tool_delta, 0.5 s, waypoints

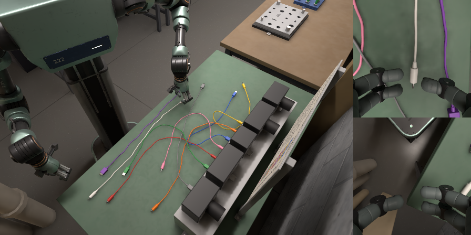R -486 867 326, 0 100 0, 99 0 -16, 21, tips 0 -20 130, 12 18 130, -12 19 131. L 14 921 762, 5 100 -2, -62 5 79, 22, tips 0 20 129, 12 -19 130, -12 -20 130. Base. Camera 954, -1 82 57, 100 2 0

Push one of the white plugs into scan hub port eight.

R500499500500500500500t500500500i500500500m500500500 L504504534500500501499t500500501i500500501m500501501 B500500500
